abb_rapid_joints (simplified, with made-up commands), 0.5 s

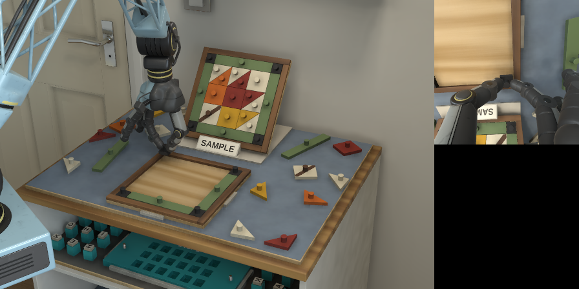R joints 0 33 29 114 -25 39 -67, 610 231 74, 1 0 -100, -37 93 0, 10, tips 0 -17 176, 30 108 169, 0 16 178, -30 108 169. Torso joints 483. Base. Camera -130 -1101 864, 49 73 -47, 82 -57 -2
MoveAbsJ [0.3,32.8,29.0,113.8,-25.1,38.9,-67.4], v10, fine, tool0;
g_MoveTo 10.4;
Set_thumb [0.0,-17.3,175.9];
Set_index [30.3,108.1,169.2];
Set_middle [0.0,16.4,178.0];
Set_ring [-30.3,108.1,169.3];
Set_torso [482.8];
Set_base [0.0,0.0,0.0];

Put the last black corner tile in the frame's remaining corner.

MoveAbsJ [-1.1,34.6,27.9,113.6,-26.2,37.5,-66.1], v40, fine, tool0;
g_MoveTo 0.0;
Set_thumb [0.0,-14.1,175.0];
Set_index [30.3,108.1,169.1];
Set_middle [0.0,10.7,176.1];
Set_ring [-30.3,107.8,169.6];
Set_base [0.1,0.0,0.0];
